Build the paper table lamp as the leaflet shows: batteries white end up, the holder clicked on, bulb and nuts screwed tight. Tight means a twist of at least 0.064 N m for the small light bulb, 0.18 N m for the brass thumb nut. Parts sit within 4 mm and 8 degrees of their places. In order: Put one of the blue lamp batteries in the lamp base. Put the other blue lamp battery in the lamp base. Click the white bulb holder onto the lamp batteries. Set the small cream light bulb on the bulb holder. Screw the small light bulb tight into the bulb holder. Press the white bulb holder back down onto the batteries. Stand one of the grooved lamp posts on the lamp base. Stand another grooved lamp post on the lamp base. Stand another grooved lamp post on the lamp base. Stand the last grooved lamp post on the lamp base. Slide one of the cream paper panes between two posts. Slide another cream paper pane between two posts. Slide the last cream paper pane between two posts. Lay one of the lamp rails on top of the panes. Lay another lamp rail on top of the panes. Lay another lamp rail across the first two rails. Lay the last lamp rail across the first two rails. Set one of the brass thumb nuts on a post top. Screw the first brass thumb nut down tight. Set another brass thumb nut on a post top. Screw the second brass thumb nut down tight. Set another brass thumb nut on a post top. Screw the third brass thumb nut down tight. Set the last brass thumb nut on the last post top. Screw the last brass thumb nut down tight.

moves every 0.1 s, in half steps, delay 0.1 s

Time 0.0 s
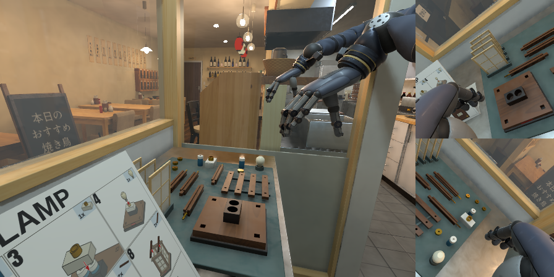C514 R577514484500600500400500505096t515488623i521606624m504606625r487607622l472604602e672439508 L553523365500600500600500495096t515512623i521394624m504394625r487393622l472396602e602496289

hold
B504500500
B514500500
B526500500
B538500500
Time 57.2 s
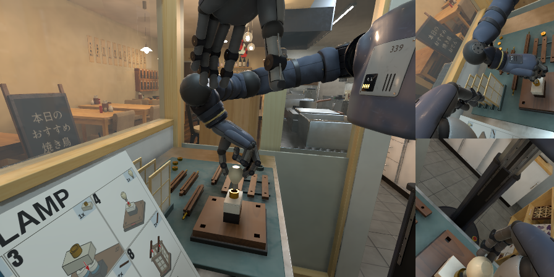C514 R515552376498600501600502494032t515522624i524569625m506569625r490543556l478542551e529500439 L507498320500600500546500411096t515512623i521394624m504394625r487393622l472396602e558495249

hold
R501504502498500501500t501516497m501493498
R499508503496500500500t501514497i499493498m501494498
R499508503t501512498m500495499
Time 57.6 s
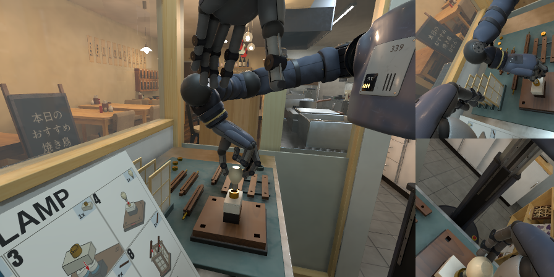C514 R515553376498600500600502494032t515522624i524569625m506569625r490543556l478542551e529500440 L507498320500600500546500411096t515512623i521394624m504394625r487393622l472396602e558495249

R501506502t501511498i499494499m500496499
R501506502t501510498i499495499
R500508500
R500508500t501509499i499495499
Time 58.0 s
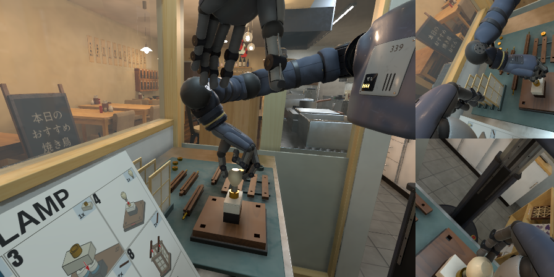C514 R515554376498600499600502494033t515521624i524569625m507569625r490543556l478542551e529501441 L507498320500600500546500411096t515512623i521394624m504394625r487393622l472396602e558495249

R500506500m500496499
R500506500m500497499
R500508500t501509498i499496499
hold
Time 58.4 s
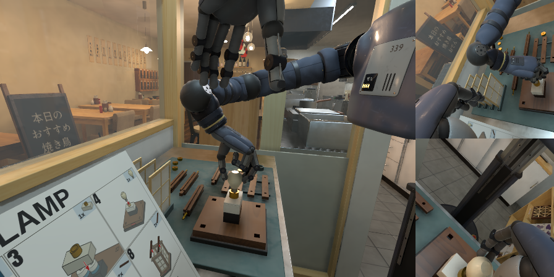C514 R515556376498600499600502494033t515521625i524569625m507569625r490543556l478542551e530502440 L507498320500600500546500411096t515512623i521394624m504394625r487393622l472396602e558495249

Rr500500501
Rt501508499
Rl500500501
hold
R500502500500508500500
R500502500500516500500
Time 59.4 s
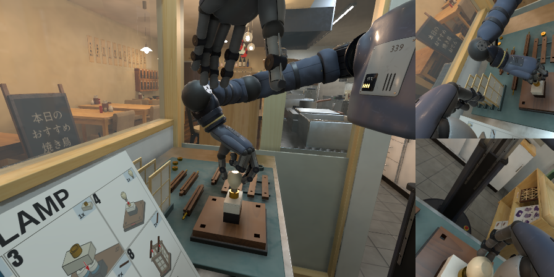C514 R515556376498600500596502471034t515521624i523569625m507569625r490543557l478542552e531503444 L507498320500600500546500411096t515512623i521394624m504394625r487393622l472396602e558495249

R500502500499570498500
R500502500499580498500e526510567
R500504500500588500500
R500504500500596500500
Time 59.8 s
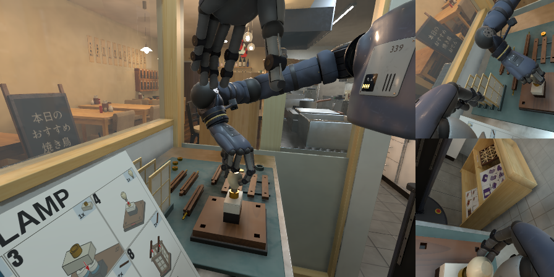C514 R515556376498600502567502425033t515521624i523569625m507569625r490543557l478542552e535505456 L507498320500600500546500411096t515512623i521394624m504394625r487393622l472396602e558496249

R500504500498598501500
R500504500498596501500
R501502502497592499500
R500502500497588499500e526516528
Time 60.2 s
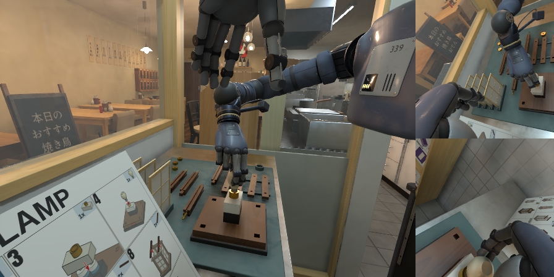C514 R514556376499600503500503400033t515521624i523569625m507569625r490543557l478542552e542506470 L507498320500600500546500411096t515512623i521394624m504394625r487393622l472396602e558496249

R500504500500586500500
R500502500500588500500
R500504500498592501500
R500504500498596501500
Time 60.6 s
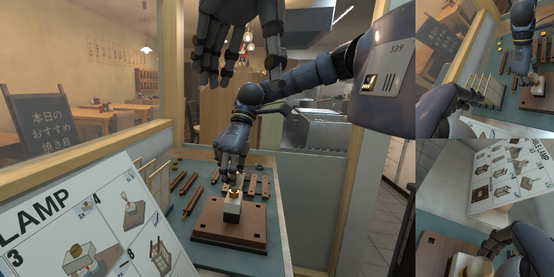C514 R514556376501600502439502421033t515521624i523569625m507569625r490543557l478542552e546510473 L507498320500600500546500411096t515512623i521394624m504394625r487393622l472396602e558496249

R500502500500600500500
R500502500500600500500
R500502500501592502500
R500502500501574502500
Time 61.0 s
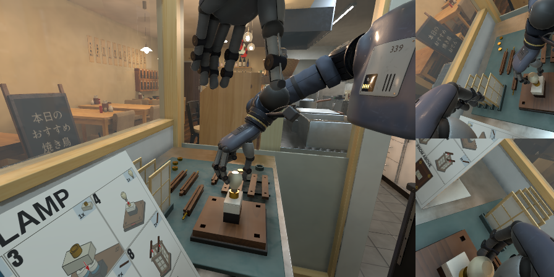C514 R514556376502600500402502482033t515521624i523569625m507569625r490543557l478542552e546521462 L507498320500600500546500411096t515512623i521394624m504394625r487393622l472396602e558496249

R502502499502550499500
R502502499502524499500
R500502500
hold
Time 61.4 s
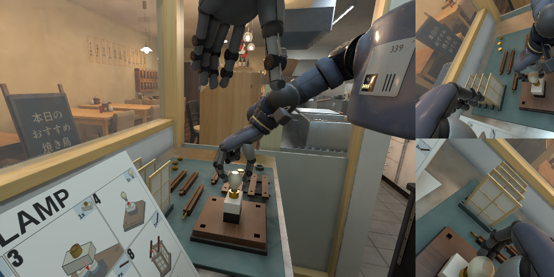C514 R514556376502600500401502513033t514521624i523569625m507570625r490543557l478542552e545527451 L507498320500600500546500411096t515512623i521394624m504394625r487393622l472396602e558496249

hold
Rt501504499i500498499m500498499
Rt500501500i500499500m500499500
Rt500499500i500501500m500501500
Rt500497500i500503500m500503500
Rt500496500i500504500m500504500
Rt500495500i500506500m500506500r500499502l500499501
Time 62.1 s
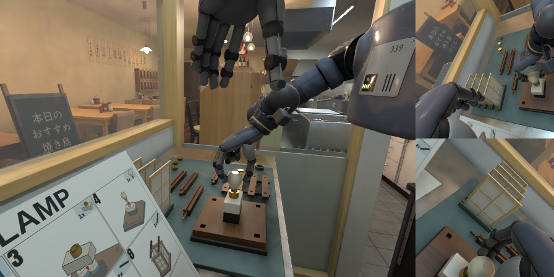C514 R514557376502600501401502513038t514519624i523572625m507572625r490543557l478542552e545527451 L507498320500600500546500411096t515512623i521394624m504394625r487393622l472396602e558496249

Rt501498500
Rr500497504l501498503
Rr500497504l501499503
Rr500498504
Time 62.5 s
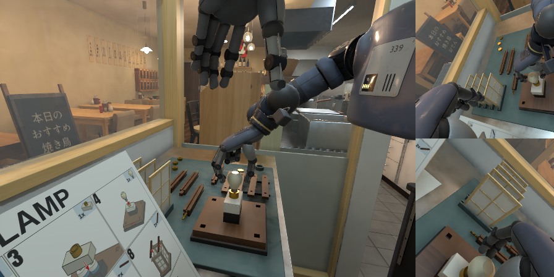C514 R514557376502600500401502513046t515516624i523577625m507577625r490540560l478540554e545527451 L507498320500600500546500411096t515512623i521394624m504394625r487393622l472396602e558496249

R500498500500494500500l500500502e495490509
R500498500500478500500r500500502
R501500502500454500500l500500502
R501500502500426500500m499500500r500501502
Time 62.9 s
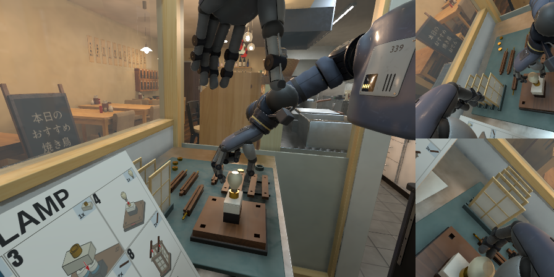C514 R514557376502600501400502501046t515516624i523577625m507577625r490539564l478540557e544525453 L507498320500600500546500411096t515512623i521394624m504394625r487393622l472396602e558496249

R501498502498406501500l500500502e512456582
R501498502498400501500
R501498502497402499500
R500498500497406499500e498442545
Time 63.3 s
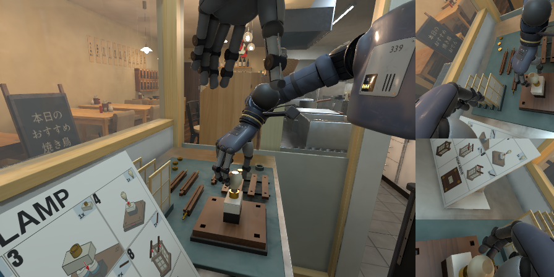C514 R515557376501600503423502436046t515516624i523577625m506577625r490540566l478540559e546517469 L507498320500600500546500411096t515512623i521394624m504394625r487393622l472396602e558496249

R499498498497410499500l501499501
R500496500497414499500
R498498501497414499500
R498498501497412499500
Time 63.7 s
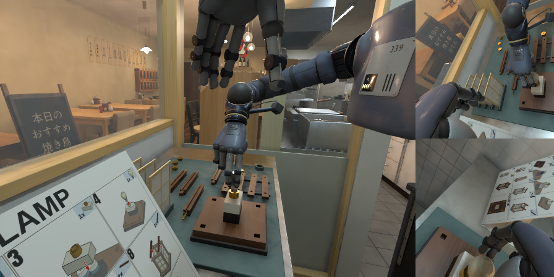C514 R515556376500600502480502402046t515516624i523577625m506577625r490540566l479539560e544506474 L507498320500600500546500411096t515512623i521394624m504394625r487393622l472396602e558495249

R500498500497410499500
R499498498498406501500
R499498498500402500500
R502498499500400500500e461490421
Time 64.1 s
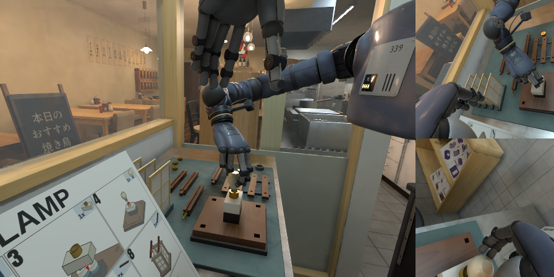C514 R514556376499600501548501412046t515516624i523577625m506577625r490540566l479539560e539505466 L507498320500600500546500411096t515512623i521394624m504394625r487393622l472396602e558495249

R502498499500400500500
R500500500500398500500e465474411
R500500500502398499500
R500498500503398501500e477472414
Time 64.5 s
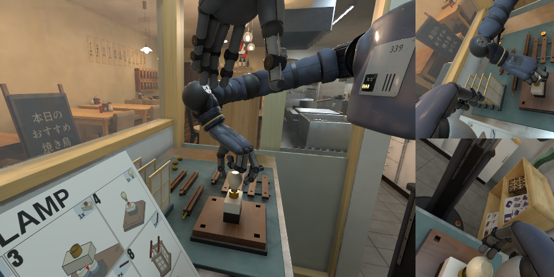C514 R515556376499600499596500471046t515516624i523577625m506577625r490540566l479539560e531502448 L507498320500600500546500411096t515512623i521394624m504394625r487393622l472396602e558495249

R500500500503398501500e482462420
R498498501503398501500e483438429
R499500503503398501500
R501500502503408501500
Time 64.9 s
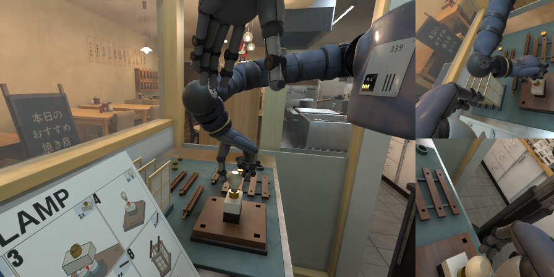C514 R514555376500600499589500546046t515516624i523577625m506577625r490540566l479539560e527492431 L507498320500600500546500411096t515512623i521394624m504394625r487393622l472396602e558496249

R501498502501424502500e500496476
R499498503501448502500e502508490
R500500500500476500500
hold
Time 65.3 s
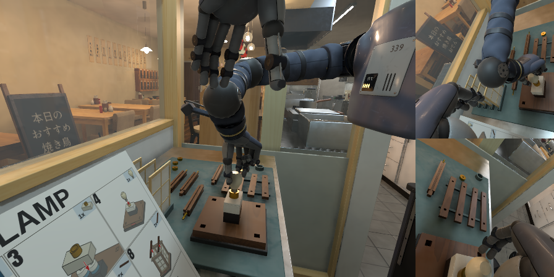C514 R515555376500600500556500583046t515516624i523577625m506577625r490540566l479539560e527491425 L507498320500600500546500411096t515512623i521394624m504394625r487393622l472396602e558495249

hold
hold
Rt500505500i500496500m500495500
hold
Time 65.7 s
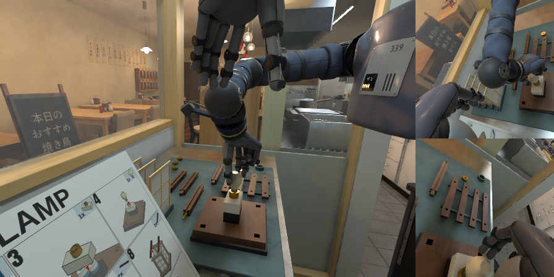C514 R515555376500600500555500583046t515516624i523577625m506577625r490540566l479539560e527491425 L507498320500600500546500411096t515512623i521394624m504394625r487393622l472396602e558495249

Rt500505500i500496500m500495500
Rt500504500i500496500m500495500
Rt500504500i500496500m500495500
Rt500504500i500496500m500495500
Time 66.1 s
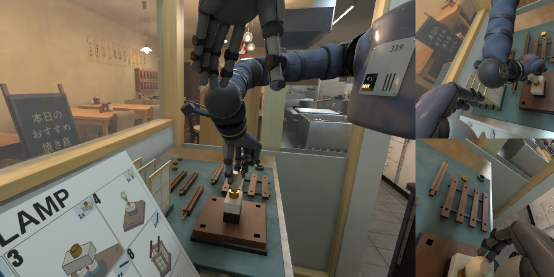C514 R515555376500600500555500583034t515522625i523571625m506570626r490540566l479539560e527491425 L507498320500600500546500411096t515512623i521394624m504394625r487393622l472396602e558495249

Rt500502499i501500500m500499499
Rt500506499i500498500m500497499r500500499l500501498
Rt500508498m500497498r500500497l500500497
Ri499497500m500496499
R501500502500504500500i499496499m500495499r500500497l501500497
R501502502500512500500r500500497
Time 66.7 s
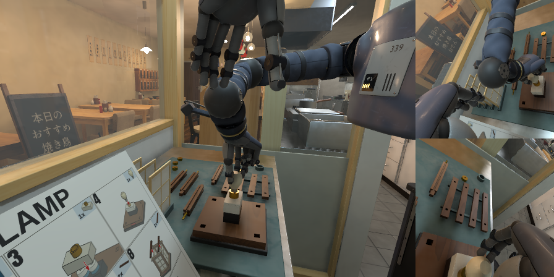C514 R514555376500600500555500583032t515523624i524570626m506570625r490540563l479539557e527491425 L507498320500600500546500411096t515512623i521394624m504394625r487393622l472396602e558495249

R500502500500522500500r500500497l501501498
R500502500500530500500t501508499r500500497l500500498e500502504
R500502500500538500500e498484510
R500502500500550500500r499501498l500501498e495476509
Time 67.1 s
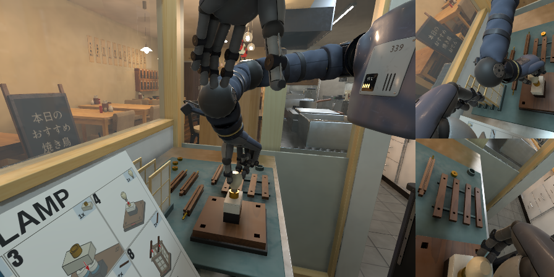C514 R515555376500600500567500574032t515522624i523569625m506569625r491540560l479540554e527492426 L507498320500600500546500411096t515512623i521394624m504394625r487393622l472396602e558495249

R500502500500562500500e497490519
R500502500500574500500
R500502500498586501500r500502499l500501499e502510554
R500502500498598501500
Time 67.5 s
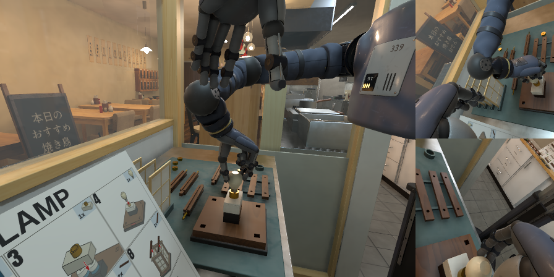C514 R515555376500600501593500536032t515523624i523570625m506569625r490541558l479541553e526490430 L507498320500600500546500411096t515512623i521394624m504394625r487393622l472396602e558495249

R501502502499606498500
R501502502499608498500
R500504500498608501500
R501504502498608501500e532504597
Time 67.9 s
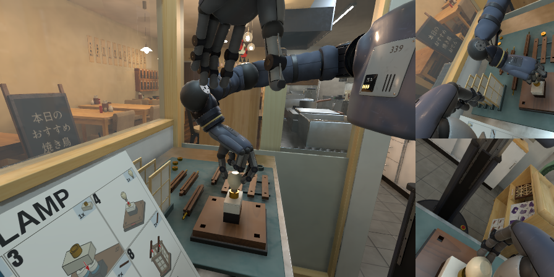C514 R515556376500600501592500460032t515522624i523570625m506569625r490542557l478541552e529493448 L507498320500600500546500411096t515512623i521394624m504394625r487393622l472396602e558496249

R501502502498604501500
R500502500500600500500
R500504500500592500500e527476560
R501502502498578501500
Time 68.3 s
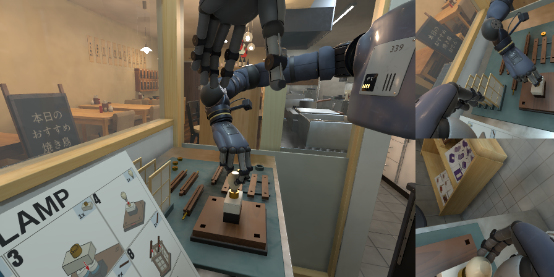C514 R514556376500600501535501406032t515522624i523570625m506569625r490542557l478541552e536492466 L507498320500600500546500411096t515512623i521394624m504394625r487393622l472396602e558495249

R501502502498566501500e510462526
R501504502500562500500 Le503498497
R503502501500560500500
R503504501500560500500
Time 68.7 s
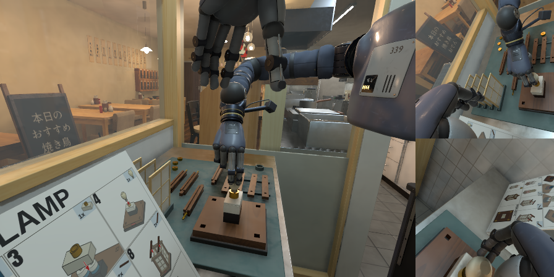C514 R514556376500600501481501402032t515523624i523570625m506569625r490542557l478541552e538484473 L507498320500600500546500411096t515512623i521394624m504394625r487393622l472396602e558495249

R503504501500560500500
R503504501501566502500
R502504499501582502500
R502504499500598500500e485554456
